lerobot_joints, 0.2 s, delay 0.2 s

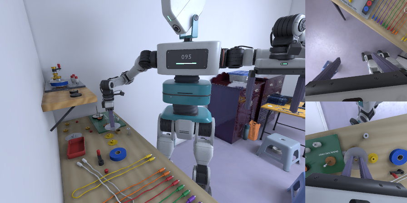R joints -53 43 42 132 58 -94 65, 184 -449 81, 0 1 -100, 86 50 0, 24. L joints 99 72 -79 123 -76 105 -127, 349 311 318, 0 0 -100, 0 -100 0, 128. Torso joints 390. Base. Camera 935 51 515, -91 -27 -32, -28 96 -3
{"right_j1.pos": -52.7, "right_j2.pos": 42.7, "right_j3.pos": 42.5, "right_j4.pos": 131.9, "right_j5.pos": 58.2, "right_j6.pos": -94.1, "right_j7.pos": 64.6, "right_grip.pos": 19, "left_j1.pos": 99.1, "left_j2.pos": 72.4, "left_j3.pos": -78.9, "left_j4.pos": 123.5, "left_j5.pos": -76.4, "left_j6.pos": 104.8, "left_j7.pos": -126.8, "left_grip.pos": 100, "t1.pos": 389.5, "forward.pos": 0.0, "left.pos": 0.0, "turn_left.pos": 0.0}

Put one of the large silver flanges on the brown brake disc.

{"right_j1.pos": -53.5, "right_j2.pos": 36.6, "right_j3.pos": 51.0, "right_j4.pos": 130.2, "right_j5.pos": 59.1, "right_j6.pos": -97.5, "right_j7.pos": 72.0, "right_grip.pos": 12, "left_j1.pos": 99.1, "left_j2.pos": 72.4, "left_j3.pos": -78.8, "left_j4.pos": 123.5, "left_j5.pos": -76.4, "left_j6.pos": 104.8, "left_j7.pos": -126.8, "left_grip.pos": 100, "t1.pos": 389.7, "forward.pos": 0.0, "left.pos": 0.0, "turn_left.pos": 0.0}
